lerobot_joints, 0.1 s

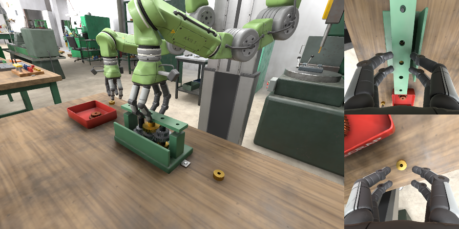R joints 35 -33 70 62 138 123 -147, 365 -397 888, 0 0 -100, -36 -93 0, 45, tips 18 -31 146, 18 31 146, -18 30 146, -18 -30 147. L joints -26 5 50 54 126 141 -30, 509 -7 963, 0 0 -100, 100 -2 0, 34, tips 18 25 146, 18 -25 146, -18 -25 146, -18 25 145. Torso joints 797. Base. Camera 832 311 1176, -72 -54 -44, -61 79 3
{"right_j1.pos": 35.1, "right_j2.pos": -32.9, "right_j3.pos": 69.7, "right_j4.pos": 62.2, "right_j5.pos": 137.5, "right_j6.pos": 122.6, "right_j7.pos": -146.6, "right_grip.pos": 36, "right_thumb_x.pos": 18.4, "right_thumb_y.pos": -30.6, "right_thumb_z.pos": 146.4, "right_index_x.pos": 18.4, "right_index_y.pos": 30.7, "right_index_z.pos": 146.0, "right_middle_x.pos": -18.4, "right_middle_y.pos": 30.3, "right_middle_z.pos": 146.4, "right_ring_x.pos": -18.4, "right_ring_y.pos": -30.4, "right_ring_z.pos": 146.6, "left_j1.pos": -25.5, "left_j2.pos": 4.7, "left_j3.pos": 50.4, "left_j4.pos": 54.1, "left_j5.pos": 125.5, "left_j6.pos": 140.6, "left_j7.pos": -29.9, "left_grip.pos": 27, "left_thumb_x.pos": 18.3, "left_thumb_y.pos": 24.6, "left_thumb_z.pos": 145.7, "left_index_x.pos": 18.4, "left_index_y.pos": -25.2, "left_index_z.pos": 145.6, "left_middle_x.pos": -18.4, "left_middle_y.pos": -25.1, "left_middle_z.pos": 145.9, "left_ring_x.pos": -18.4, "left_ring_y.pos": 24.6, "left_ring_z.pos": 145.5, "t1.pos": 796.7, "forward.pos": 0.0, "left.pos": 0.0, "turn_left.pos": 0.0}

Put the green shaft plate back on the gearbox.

{"right_j1.pos": 35.1, "right_j2.pos": -32.9, "right_j3.pos": 69.6, "right_j4.pos": 62.2, "right_j5.pos": 137.6, "right_j6.pos": 122.6, "right_j7.pos": -146.6, "right_grip.pos": 36, "right_thumb_x.pos": 18.6, "right_thumb_y.pos": -29.9, "right_thumb_z.pos": 146.4, "right_index_x.pos": 18.4, "right_index_y.pos": 30.9, "right_index_z.pos": 146.0, "right_middle_x.pos": -18.4, "right_middle_y.pos": 29.6, "right_middle_z.pos": 146.4, "right_ring_x.pos": -18.4, "right_ring_y.pos": -30.5, "right_ring_z.pos": 146.6, "left_j1.pos": -25.6, "left_j2.pos": 4.8, "left_j3.pos": 49.7, "left_j4.pos": 54.5, "left_j5.pos": 126.0, "left_j6.pos": 139.9, "left_j7.pos": -29.4, "left_grip.pos": 15, "left_thumb_x.pos": 18.3, "left_thumb_y.pos": 4.0, "left_thumb_z.pos": 138.0, "left_index_x.pos": 18.4, "left_index_y.pos": 4.6, "left_index_z.pos": 133.7, "left_middle_x.pos": -18.4, "left_middle_y.pos": 5.4, "left_middle_z.pos": 133.8, "left_ring_x.pos": -18.4, "left_ring_y.pos": -4.4, "left_ring_z.pos": 133.4, "t1.pos": 796.9, "forward.pos": -0.1, "left.pos": 0.0, "turn_left.pos": 0.0}
